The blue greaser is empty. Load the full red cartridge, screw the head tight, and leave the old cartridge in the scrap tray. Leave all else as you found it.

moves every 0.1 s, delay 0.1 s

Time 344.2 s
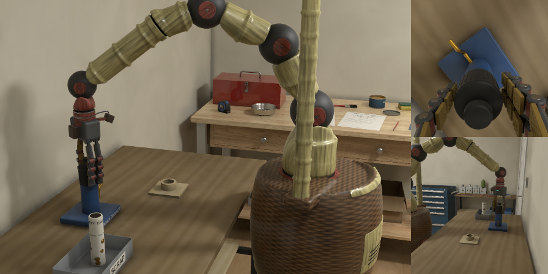C519 R411661637500600500570500429066e503538639

hold
hold
hold
R503498500500504500500
R503498500500523500500
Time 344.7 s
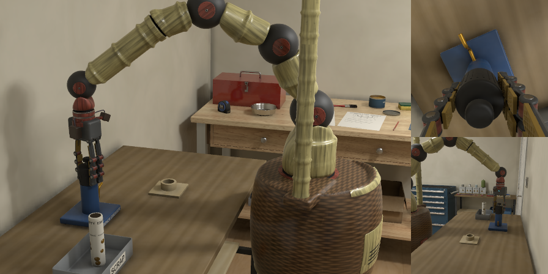C519 R411661637500600500580500439054e503538639

R503498500500544500500
R503498500500556500500
R503498500500559500500
R503498500500559500500
R503498500500559500500
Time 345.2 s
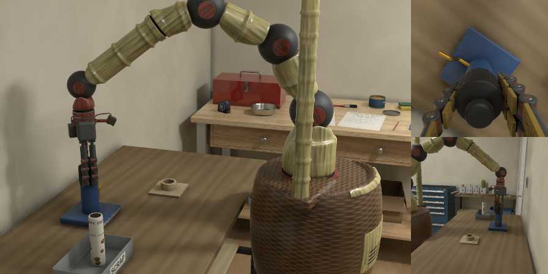C519 R411661637500600500523500403054e503538639

R503498500500559500500
R503498500501559501500
R503498500501559500500
R503498500500560500500
R503498500500560500500
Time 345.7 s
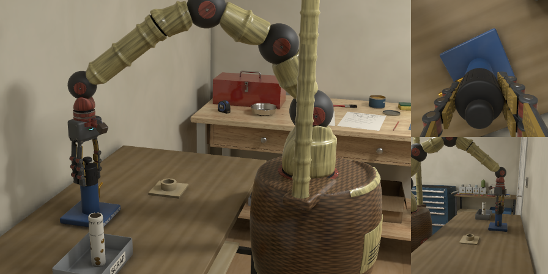C519 R411661637499600500430499429054e503537639

R502498500500559500500
R502498500500559500500
R502498500500558500500
R502498500500550500500
R502498500500542500500
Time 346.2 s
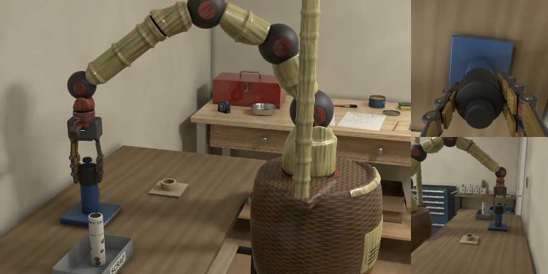C519 R411661637500600500403500522054e503538639

R502498500500537500500
R502498500500534500500
R502498499500524500500
R502498500500512500500
hold
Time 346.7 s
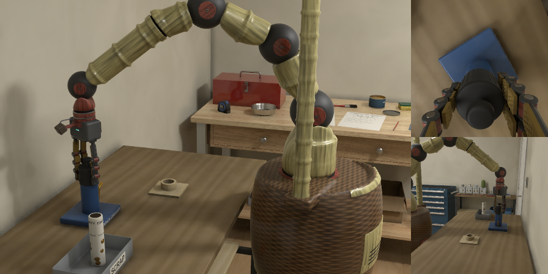C519 R411661637500600500431499572054e503538639

hold
R503498501500502500512
hold
hold
hold
hold
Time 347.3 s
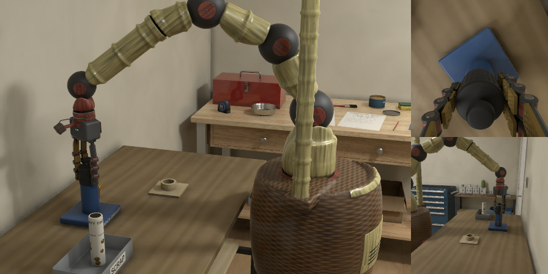C519 R411661637500600500433500574057e503538639

hold
R501497500500500500540
R501486500
R501472500
R501459500
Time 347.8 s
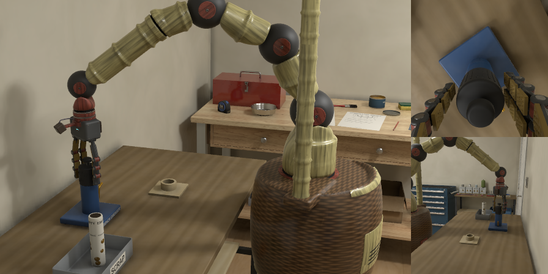C519 R411660637500600500434500575076e503537639

R502453500
R501451500
R501452501
R501459501
R502468501
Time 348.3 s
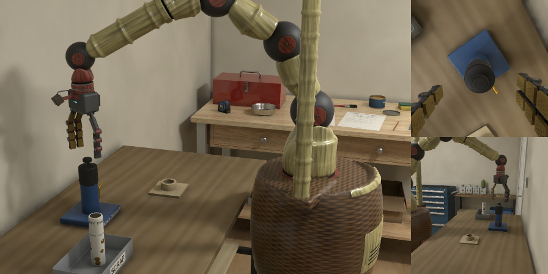C519 R411638637499600500434499575106e510529639

R502481500
hold
R501498500
hold
hold
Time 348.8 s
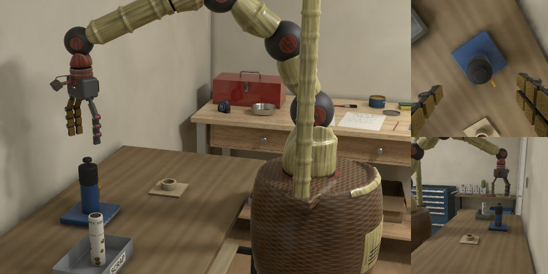C519 R411630637500600500433500575106e512527639

hold
hold
hold
hold
hold
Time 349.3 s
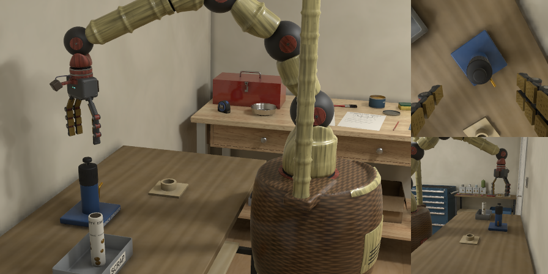C519 R411629637500600500433500575106e512527639

hold
hold
hold
hold
hold
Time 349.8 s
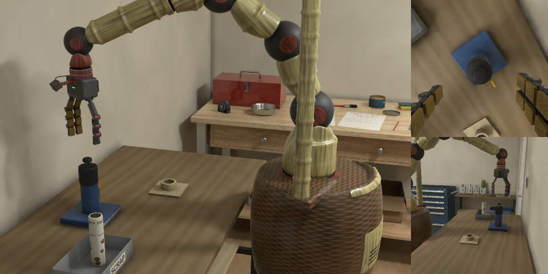C519 R411630637500600500433500575106e512527639

done
